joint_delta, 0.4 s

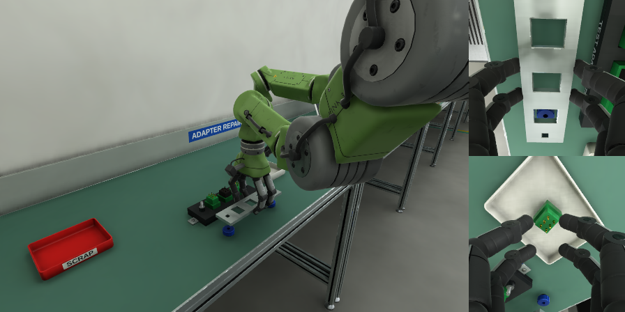R joints 5 21 20 50 144 111 -92, 585 -245 87, 0 0 -100, -63 -77 0, 26, tips 18 -21 147, 18 21 147, -18 21 147, -18 -21 146. L joints -31 -8 33 68 142 115 -8, 418 -1 57, 0 0 -100, 100 0 0, 48, tips 18 32 146, 18 -32 146, -18 -32 146, -18 32 146. Torso joints 842. Base. Camera 13 479 459, 64 -66 -39, -72 -70 0

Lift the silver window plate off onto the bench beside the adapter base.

R500498500501500500500501t500500500i500500500m500500500r500500500 L499521458477533437534487t500501500i500499500m500499500r500501500 B500500500
